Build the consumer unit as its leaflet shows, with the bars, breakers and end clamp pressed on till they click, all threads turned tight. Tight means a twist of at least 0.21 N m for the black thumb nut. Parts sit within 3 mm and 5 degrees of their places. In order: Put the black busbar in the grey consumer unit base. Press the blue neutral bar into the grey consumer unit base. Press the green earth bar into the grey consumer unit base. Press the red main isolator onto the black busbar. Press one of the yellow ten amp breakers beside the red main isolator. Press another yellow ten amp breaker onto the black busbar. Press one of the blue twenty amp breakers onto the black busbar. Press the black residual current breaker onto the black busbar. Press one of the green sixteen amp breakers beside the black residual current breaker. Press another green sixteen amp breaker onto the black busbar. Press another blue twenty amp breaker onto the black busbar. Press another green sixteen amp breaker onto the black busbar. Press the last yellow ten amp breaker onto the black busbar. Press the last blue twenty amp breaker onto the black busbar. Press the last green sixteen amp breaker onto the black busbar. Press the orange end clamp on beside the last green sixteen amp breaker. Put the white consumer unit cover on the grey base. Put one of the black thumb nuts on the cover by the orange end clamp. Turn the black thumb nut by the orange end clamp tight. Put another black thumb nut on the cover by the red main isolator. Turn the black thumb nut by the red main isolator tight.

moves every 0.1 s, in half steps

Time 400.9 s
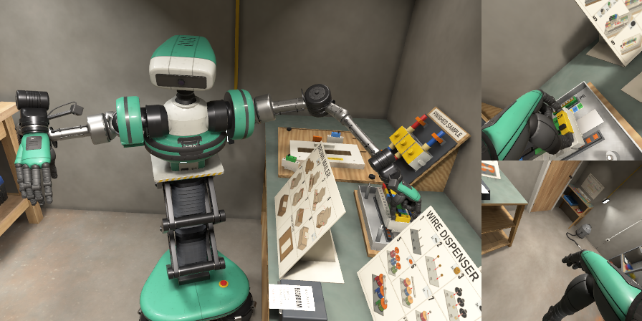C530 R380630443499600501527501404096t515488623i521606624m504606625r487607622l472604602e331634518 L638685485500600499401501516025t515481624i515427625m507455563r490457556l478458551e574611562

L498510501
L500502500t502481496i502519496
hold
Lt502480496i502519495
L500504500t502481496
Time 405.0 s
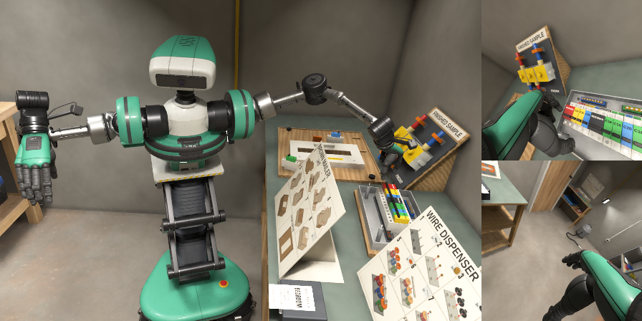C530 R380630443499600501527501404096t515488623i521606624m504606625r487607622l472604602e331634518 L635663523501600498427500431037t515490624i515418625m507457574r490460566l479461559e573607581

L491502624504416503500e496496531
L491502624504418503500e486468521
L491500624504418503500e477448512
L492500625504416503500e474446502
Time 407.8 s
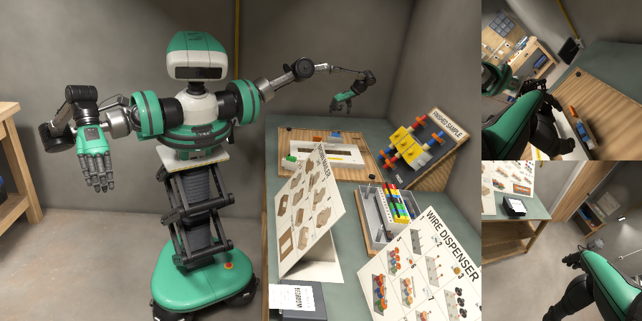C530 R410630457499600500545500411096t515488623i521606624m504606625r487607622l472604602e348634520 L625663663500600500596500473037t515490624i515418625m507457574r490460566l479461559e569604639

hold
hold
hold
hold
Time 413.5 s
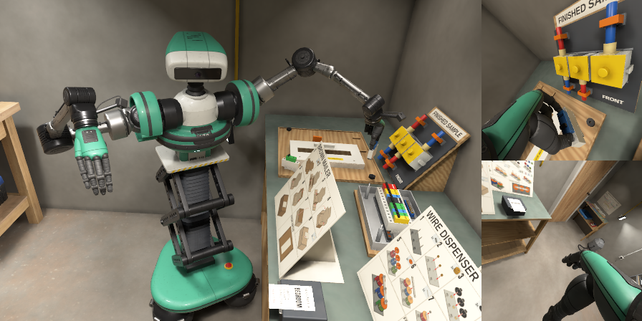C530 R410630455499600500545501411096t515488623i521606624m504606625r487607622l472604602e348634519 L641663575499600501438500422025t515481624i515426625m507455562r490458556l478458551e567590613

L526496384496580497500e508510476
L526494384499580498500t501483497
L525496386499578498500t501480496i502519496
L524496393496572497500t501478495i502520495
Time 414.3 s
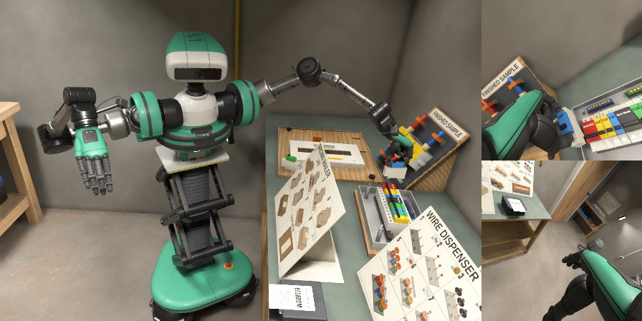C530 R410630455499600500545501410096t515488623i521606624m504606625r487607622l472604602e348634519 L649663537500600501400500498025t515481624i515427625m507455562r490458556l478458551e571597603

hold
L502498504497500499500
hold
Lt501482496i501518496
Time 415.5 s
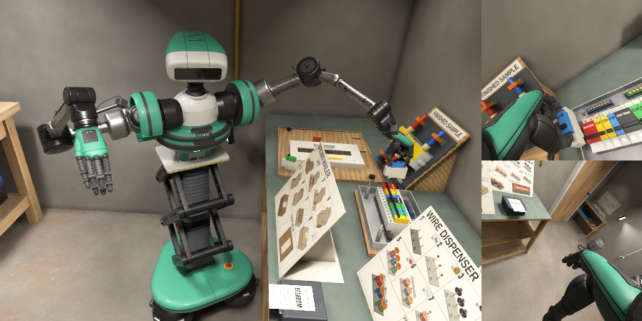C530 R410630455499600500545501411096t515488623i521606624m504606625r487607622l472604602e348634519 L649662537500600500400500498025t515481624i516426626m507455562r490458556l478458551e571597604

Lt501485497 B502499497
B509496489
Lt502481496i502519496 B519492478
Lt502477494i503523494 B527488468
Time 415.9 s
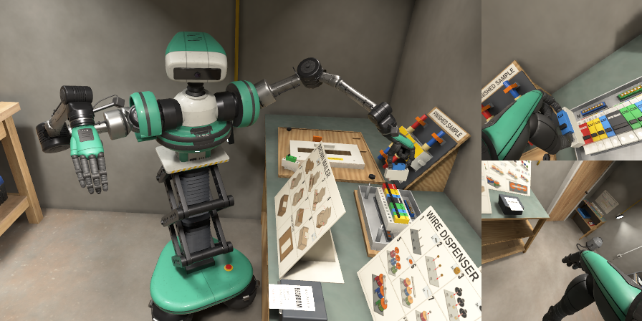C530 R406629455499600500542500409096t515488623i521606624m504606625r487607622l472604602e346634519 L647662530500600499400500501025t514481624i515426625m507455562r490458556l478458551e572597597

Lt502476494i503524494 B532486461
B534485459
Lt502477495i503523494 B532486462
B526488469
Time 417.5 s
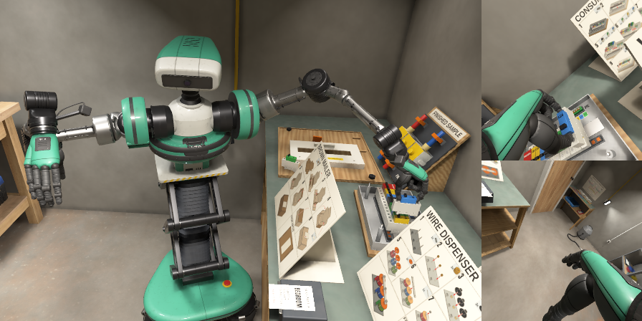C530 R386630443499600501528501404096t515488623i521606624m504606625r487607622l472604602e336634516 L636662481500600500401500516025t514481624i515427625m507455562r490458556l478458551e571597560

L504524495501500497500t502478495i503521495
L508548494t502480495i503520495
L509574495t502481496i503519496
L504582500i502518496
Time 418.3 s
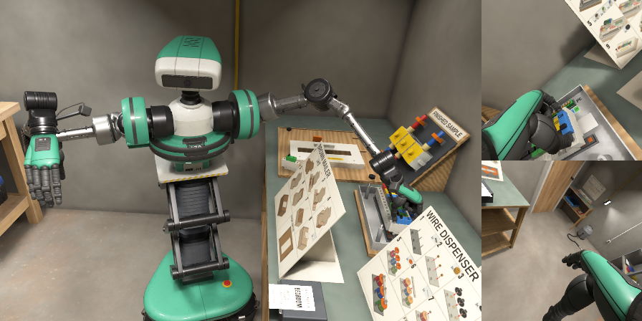C530 R386630442499600501528501404096t515488623i521606624m504606625r487607622l472604602e336634516 L637684481501600500401501516025t515481624i515427625m507455562r490458556l478458551e573604555

Lt501483496i502517496
L500504500t501483497
Li502516497
Lt502481496i503518496
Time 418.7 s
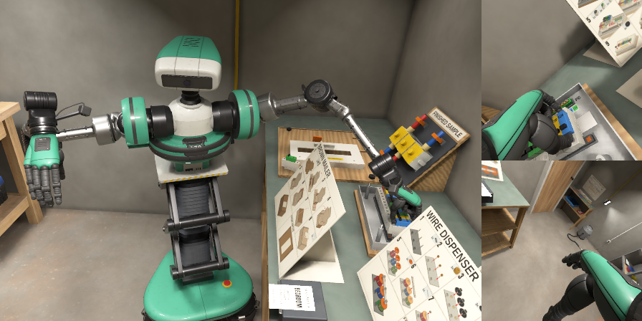C530 R386630442499600501528501404096t515488623i521606624m504606625r487607622l472604602e336634516 L637686481501600500401501516025t514481624i515427625m507455562r490458556l478458551e573605555

L498502501t502480496i503519496
L500516500
L500532500t502480496i501520495
L501544502502500499500t502479495
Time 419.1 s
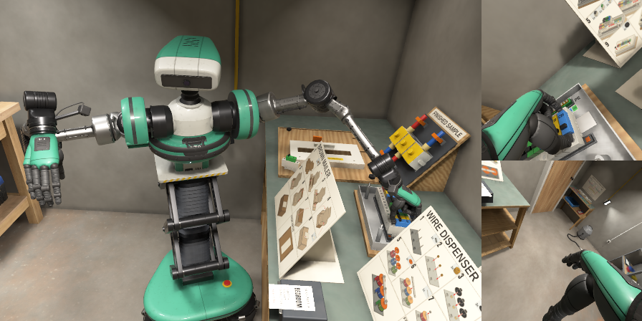C530 R385630443499600500528501404096t515488623i521606624m504606625r487607622l472604602e336634516 L637686481502600500401502516025t514481624i516427625m507455562r490458556l478458551e573605554

L502552504
L505554504
L505548504t504475494i504527493
L505522504t505472493i505529492
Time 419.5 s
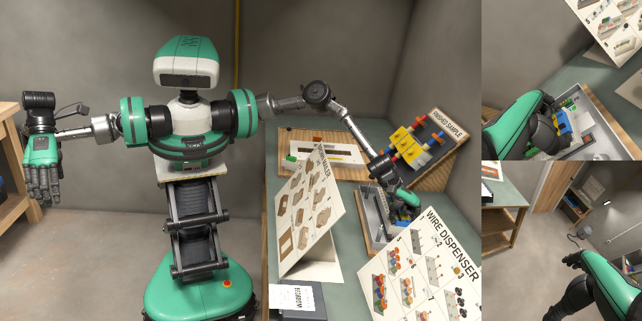C530 R384630443500600500528500404096t515488623i521606624m504606625r487607622l472604602e336634516 L636686481502600499401502517025t513480623i514425625m507455562r490458556l478458551e573606554

L505496504i505530491e496486505
L504490503t504472492
Lt503472493i504527492
Lt503476494i503521494
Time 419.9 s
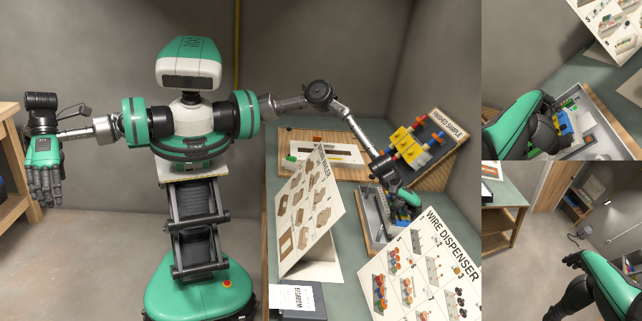C530 R386630442499600501528501404096t515488623i521606624m504606625r487607622l472604602e336634516 L637686481501600501401501516025t514481624i515427625m507455562r490458556l478458551e573604555

Lt502480496i502517496r500499499
Lt501486498i501512498
Lt500495499i500504499r499500500
Lt500500499i500499500r500501500
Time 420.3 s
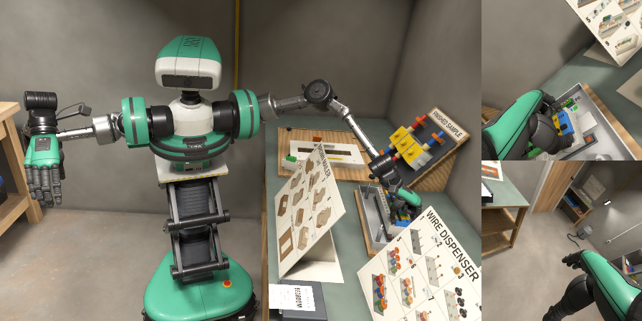C530 R386630442499600501528501404096t515488623i521606624m504606625r487607622l472604602e336634516 L637686481502600501401502516027t515482624i516426625m507455562r490457556l478458551e573604554

Lt500501500i500499500
Lt500501500i500499500
Lt500501500i500498500
Lt500505500i500494500m500501502r500500502l500501501
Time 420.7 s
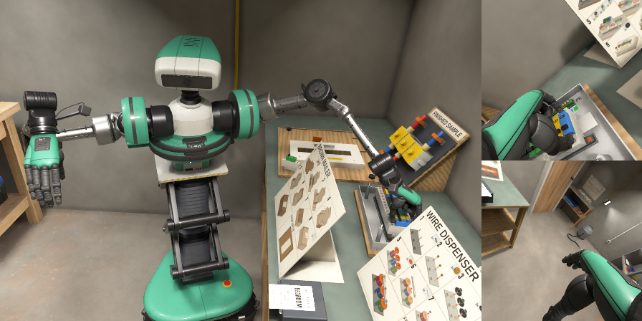C530 R386630442499600501528501404096t515488623i521606624m504606625r487607622l472604602e336634516 L637685481502600500401502516029t514484624i516424626m507455562r490458556l478458551e573604555

Lt500506500i500492500m500501506r500501504
Li500494500r500502507l501502505
Lm500500506r500501506l501501503
Lm500500506l501502504
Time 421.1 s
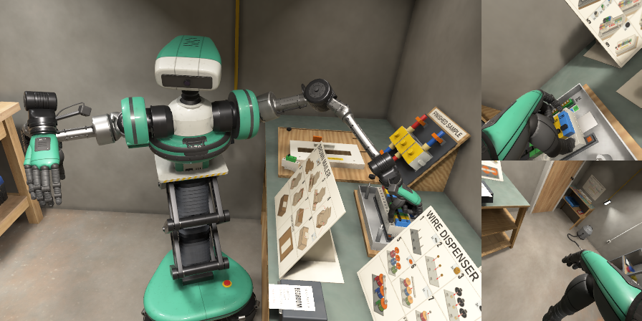C530 R386630442499600501528501404096t515488623i521606624m504606625r487607622l472604602e336634516 L637685481502600501401502516038t514490624i516417626m507456569r490460563l479460555e573604555

Lt501500500m500500505r500500502l501501503
L501498502r500500502
L501482502m500500502r500500502l500500502
L500462500
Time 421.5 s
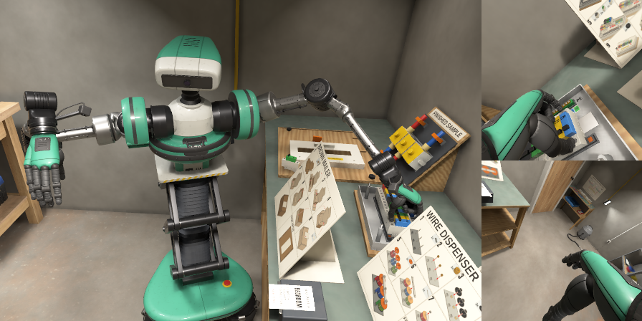C530 R386630442499600501528501404096t515488623i521606624m504606625r487607622l472604602e336634516 L637683481502600501401502516038t515490624i516417626m507456574r490460565l479461558e573603555

L498438501l500500501
L498426501l500500501
L498432501
L500450500
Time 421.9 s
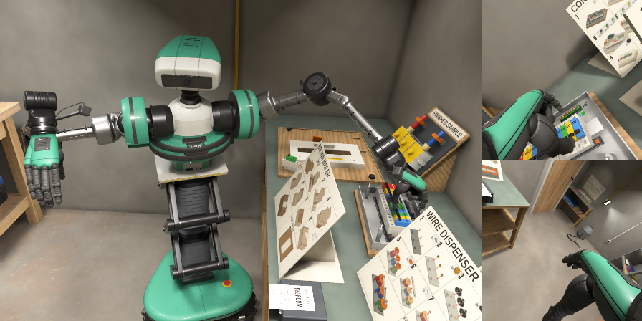C530 R386630442499600501528501404096t515488623i521606624m504606625r487607622l472604602e336634516 L637670481502600501401502516038t515490624i516417626m507456574r490459566l479461559e572599558

L500474500
hold
hold
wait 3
R500500500 L500496500
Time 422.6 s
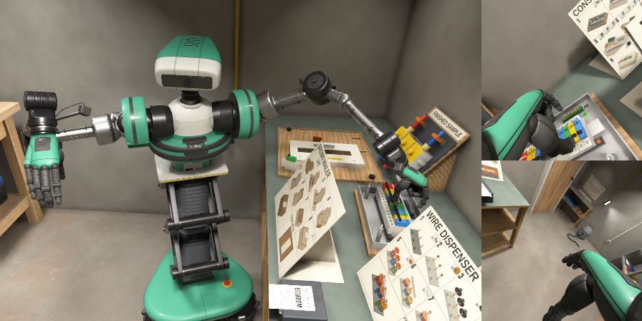C530 R386630442499600501528501404096t515488623i521606624m504606625r487607622l472604602e336634516 L637667481502600501401502516038t515490624i516417626m507456574r490459566l479461559e571599559

R500502500e503506496 L501490502e502498504
Re504510494 L501484502e504494507
Re506510495 L501478502e505490506
Re507508496 L500474500e503484505
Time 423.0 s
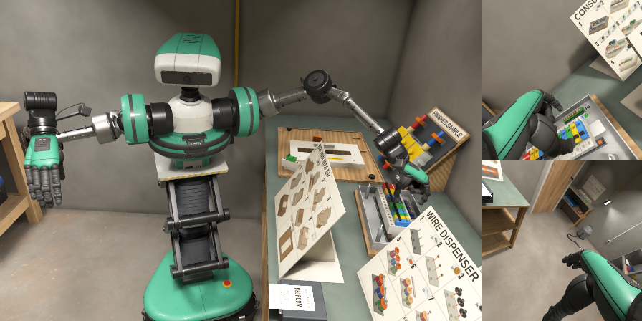C530 R386630442499600500528501404096t515488623i521606624m504606625r487607622l472604602e337635515 L637664481502600501401502516038t515490624i516417626m507456574r490459566l479461559e572598560

R500502500e506506499 L498470501e502480504
R500504500e505502502 L498468501e499474503
Re507500505 L500464500e499470503
Re506496508 L500460500e498466501
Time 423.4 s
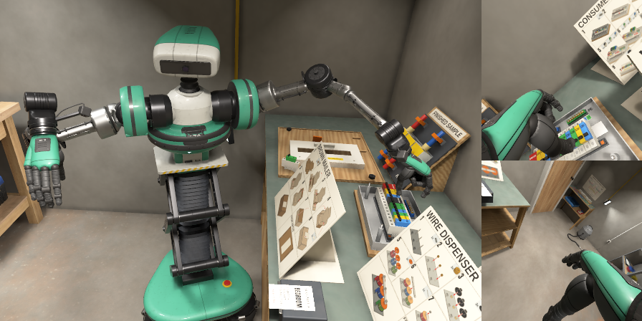C530 R386630442499600500528501404096t515488623i521606624m504606625r487607622l472604602e338636516 L637656481502600501401502516038t515490624i516417626m507456574r490459566l479461559e572593560

Re507494510 L501458502e498464501
R501504502e506494512 L501458502e497464499
Re507490514 L500454500e498460501
Re506488517 L500454500e497460499
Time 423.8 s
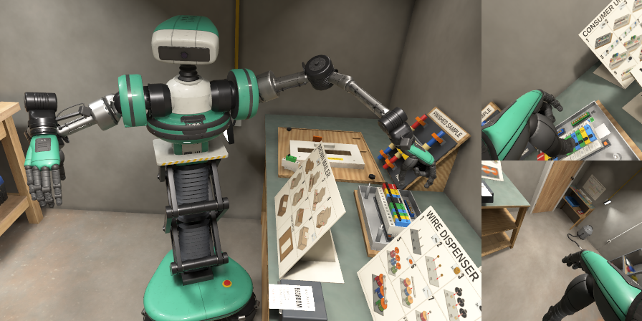C530 R386631442499600500528500404096t515488623i521606624m504606625r487607622l472604602e339635518 L637647481502600501401502516038t515490624i516417626m507456574r490459566l479461559e572585560

Re506484517 L500454500e497458499
Re505484518 L500456500e496458497
Re505484518 L499456498e497460499
Re505484518 L500460500e497462499
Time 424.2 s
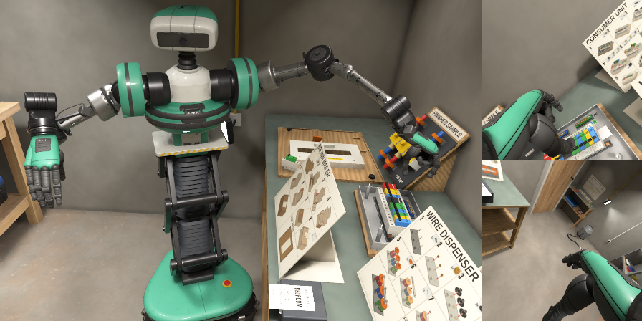C530 R386631442500600500528500404096t515488623i521606624m504606625r487607622l472604602e340631522 L637638481502600501401502516038t515490624i516417626m507456574r490459566l479461559e571577560

Re505482518 L500462500e498464501
Re504484516 L500466500e500468500
R499500503e505484513 L500470500e500472500
Re504488512 L501474502e500478500
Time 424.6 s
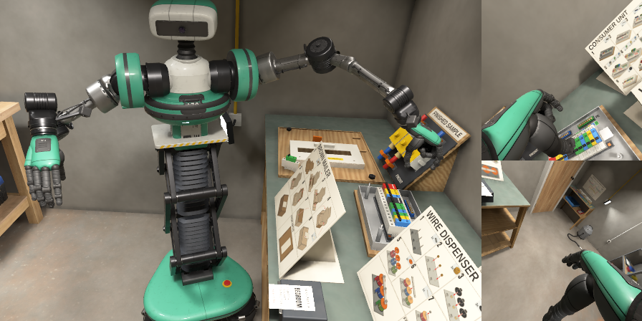C530 R386631442500600500528501404096t515488623i521606624m504606625r487607622l472604602e341628525 L637632481502600501401502516038t515490624i516417626m507456574r490459566l479461559e571570560

Re502488508 L500478500e500480500
R500498500e503490505 L500484500e500486500
Re502492504 L502488499e500490500
L502492499e500496500
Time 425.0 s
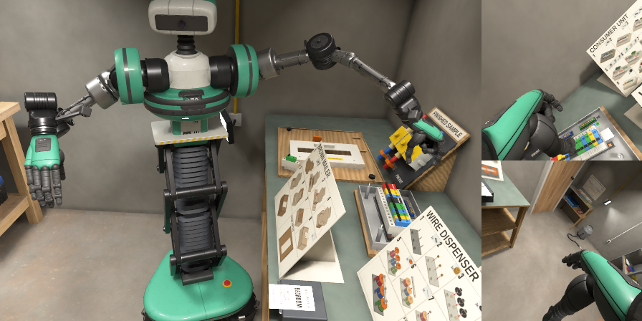C530 R386631442500600500528500404096t515488623i521606624m504606625r487607622l472604602e342626527 L637629481502600501401502516038t515490624i516417626m507456574r490459566l479461559e571567560

L500498500
hold
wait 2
Rm500497500
Ri498500500m500480498r500487501l500497502
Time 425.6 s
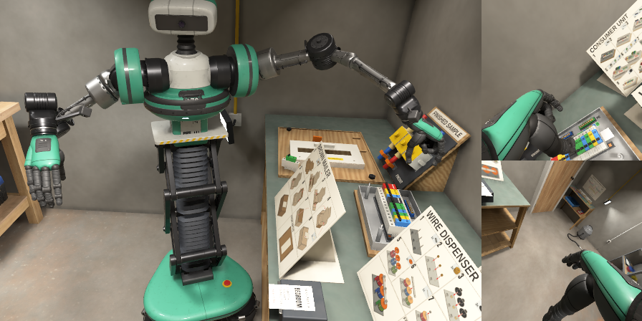C530 R386631442500600500528500404096t515488623i521606624m504606625r487607622l472604602e342626527 L637629481502600501401502516038t515490624i516417626m507456574r490459566l479461559e571567560

Ri496500500m500453483r500460494l502476507
Ri495500500m502444459r502439468l506444494
Rm502461454r503449451l507439465
Ri498500500m502484467r502476453l504462454
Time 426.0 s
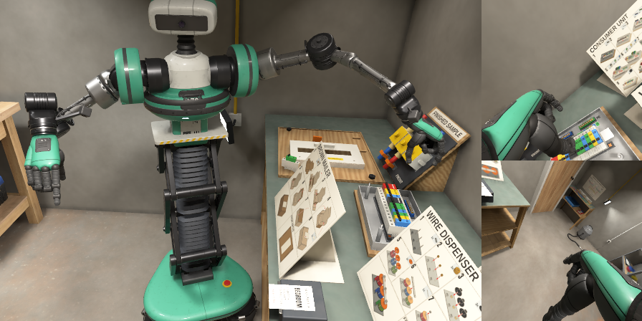C530 R386630442500600500528500404073t515488623i516605624m506547588r489545593l477548596e342626527 L637629481502600501401502516038t515490624i516417626m507456574r490459566l479461559e571567560

Rr501495474l501490464
Rl500501488
Rt500501500i500499500m500500499r500500497l501501495
R513498503501504502500t500506501i500493501 L487498502500502500500
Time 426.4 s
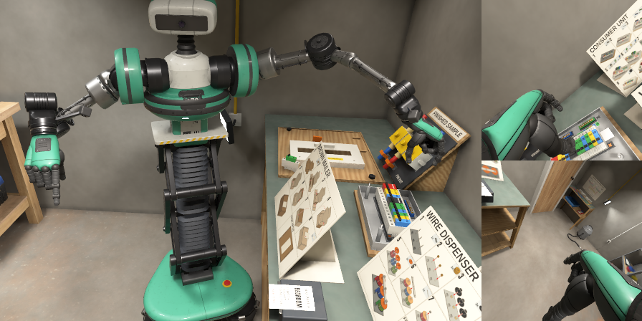C530 R386630442500600500528500404071t515488623i516605624m506543575r490540567l478539562e342626527 L637629481502600501401502516038t515490624i516417626m507456574r490459566l479461559e571567560

R530500505501512502500t500512501i500489501 L473498505500504500500
R561500514500522500500t500515501i500486501 L445496510500510500500
R591500521500532500500t500513500i500486500 L416496516501514502500
R614500525500540500500t500509500i500497500e538494434 L392494521499518503500
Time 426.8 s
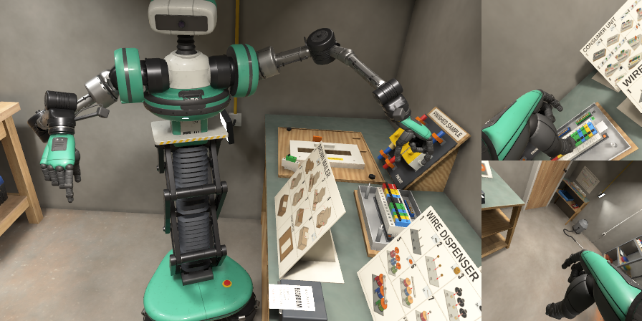C530 R397631445499600501514501401048t515503624i516589625m506543575r490540566l479539560e343624522 L627628483502600501403502522038t515490624i516417626m507456574r490459566l479461559e572563568

R621500526500544500500t500518499i500482499m500500498r500500499l500500498e569514415 L383494521499520503500
R627500525501544497500t500505500i500496500m500500499r500500501l500500499e591520406 L379494522501522502500
R627502525502544499500t501515499i501484499m500500499r500500499e595498404 L379496522501522502500
R617500523500540500500t500496500i500505500m500500501r500500501l500500501e575454410 L389496521501520502500
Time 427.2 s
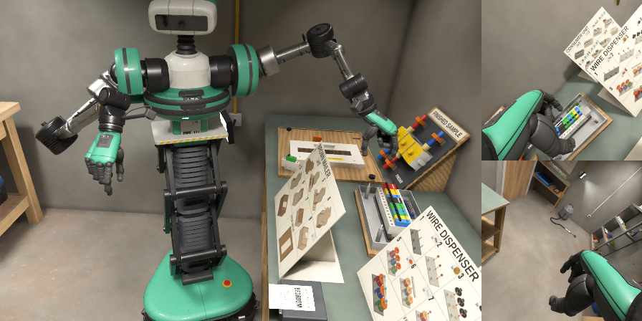C530 R418631449500600501487501401031t515515624i516579625m506543573r490540566l479539559e359625504 L606627487502600500406502534038t515490624i516417626m507456574r490459566l479461559e573562582

R600498521500534500500i499505500e547404420 L405496517501516502500
R586500519500530500500e541384430 L416496516502514504500
R586502519502532499500e557374435 L412496516501516502500
R596502521501536497500e583378442 L404494518501518502500
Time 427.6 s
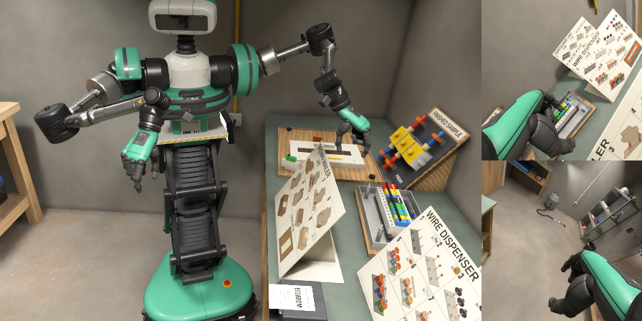C530 R441631454499600501461500408036t515512624i515583625m506543574r490540566l478539560e370605489 L584626491501600499411501546038t515490624i516417626m507456574r490459566l479461559e574562587

R599500522499540498500e604390454 L396494520501518502500
R598500520500538500500e614408469 L387494521501520502500
R581500517500530500500e599438483 L389496521501520502500e494486501
R553498511499520498500e564464494 L401494517501518502500e493486495
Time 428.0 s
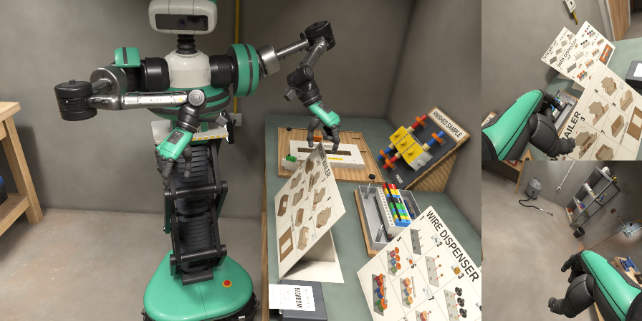C530 R460632457499600500439500421037t515512624i515583625m506543574r490540566l478539560e391586482 L562625495501600499418501558038t515490624i516417626m507456574r490459566l479461559e573560589

R523500506501510497500e530488498 L422498515501514502500
R507498501e509496500 L450496508501508502500
L475496504501504502500
R500500500500500500500 L491500500
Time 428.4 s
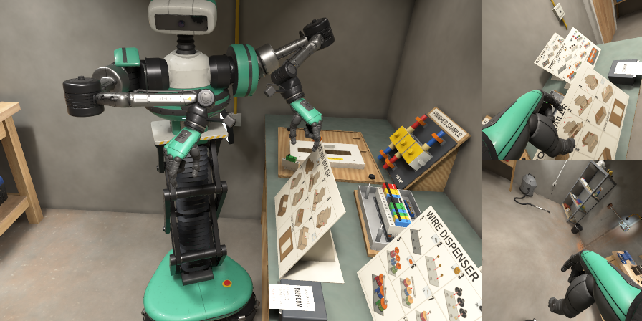C530 R463632458500600501435500424037t515512624i515583625m506543574r490540566l478539560e395584481 L551625497500600500423500563038t515490624i516417626m507456574r490459566l479461559e572558588

hold
hold
hold
R498500501 B500500501
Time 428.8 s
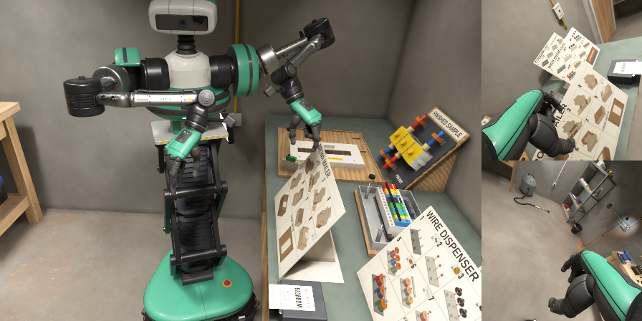C530 R463632458500600500435500424037t515512624i515583625m506543574r490540566l478539560e395584481 L551625497500600500423500563038t515490624i516417626m507456574r490459566l479461559e572558587

B500500505
B500500511
B500500518
B499500525
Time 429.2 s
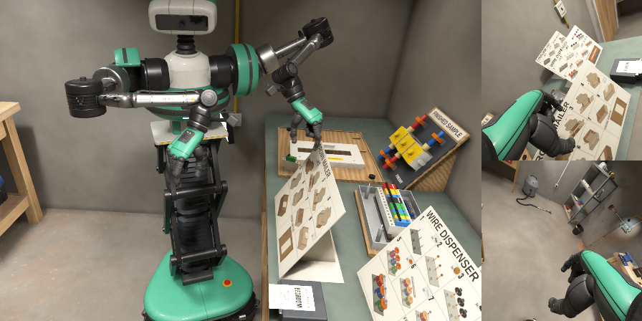C530 R466632458500600500437500422037t515512624i515583625m506543574r490540566l478539560e398584480 L552625500500600500421500561038t515490624i516417626m507456574r490459566l479461559e571558591

B499500532
B499499538
L499498503 B500499544
B499500549
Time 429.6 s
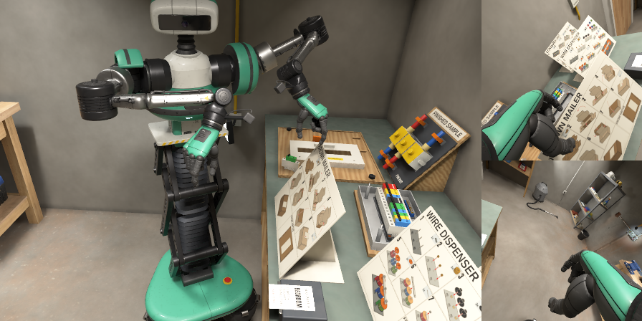C530 R478632461500600500446500416037t515512624i515583625m506543574r490540566l478539560e407584475 L559625511500600500415500553038t515490624i516417626m507456574r490459566l479461559e568558603

B499500555
B499500560
B499499566
B498499570
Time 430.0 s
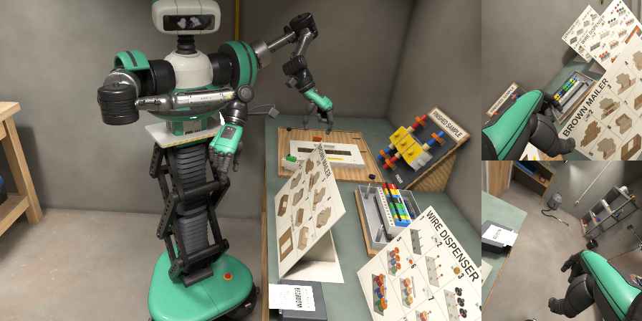C530 R496632467500600500460500408037t515512624i515583625m506543574r490540566l478539560e424584469 L568625530500600500407500538038t515490624i516417626m507456574r490459566l479461559e562558623

B498499574
B499500577
B499500581
B498499584
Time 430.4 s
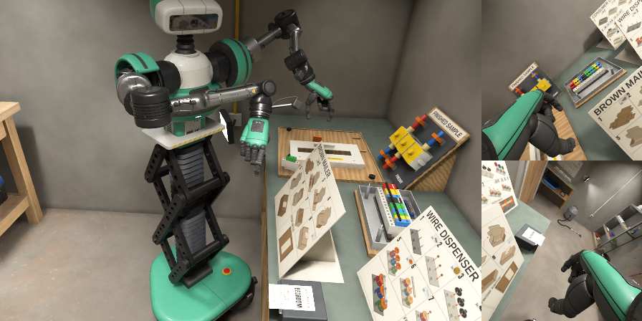C530 R517632479500600500481500402037t515512624i515583625m506543574r490540566l478539560e447584466 L574625557500600500401500517038t515490624i516417626m507456574r490459566l479461559e548558646

B498499587
B498499588
B499500590
B498499591
